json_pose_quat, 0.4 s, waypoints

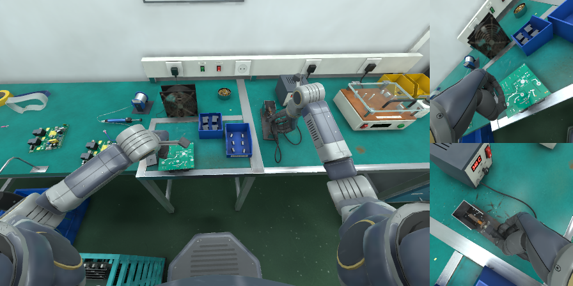R 598 -279 62, 32 56 -76, 11 -82 -56, 8, tips 21 39 123, 20 65 125, 1 59 126, -12 56 121, -27 58 108. L 442 163 83, -3 5 -100, -100 -3 3, 0, tips 18 -40 107, 19 -50 108, 7 -45 64, -10 -42 57, -22 -41 52. Base. Head -2 54. Camera 106 -3 606, 58 -2 -81, -4 -100 0
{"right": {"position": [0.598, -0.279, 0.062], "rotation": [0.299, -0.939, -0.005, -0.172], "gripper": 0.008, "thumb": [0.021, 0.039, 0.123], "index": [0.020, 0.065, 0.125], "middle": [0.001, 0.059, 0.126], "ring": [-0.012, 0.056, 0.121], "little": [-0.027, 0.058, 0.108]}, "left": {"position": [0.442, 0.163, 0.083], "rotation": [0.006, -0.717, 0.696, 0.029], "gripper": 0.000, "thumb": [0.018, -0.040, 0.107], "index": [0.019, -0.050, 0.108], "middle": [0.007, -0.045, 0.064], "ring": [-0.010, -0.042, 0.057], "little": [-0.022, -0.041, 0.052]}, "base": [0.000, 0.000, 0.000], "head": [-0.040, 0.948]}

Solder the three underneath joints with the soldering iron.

{"right": {"position": [0.598, -0.279, 0.076], "rotation": [0.300, -0.939, -0.004, -0.171], "gripper": 0.000, "thumb": [0.021, 0.078, 0.100], "index": [0.020, 0.039, 0.116], "middle": [0.004, 0.045, 0.119], "ring": [-0.012, 0.053, 0.120], "little": [-0.027, 0.059, 0.109]}, "left": {"thumb": [0.019, -0.045, 0.104], "index": [0.020, -0.046, 0.105], "ring": [-0.011, -0.041, 0.058], "little": [-0.021, -0.041, 0.053]}}
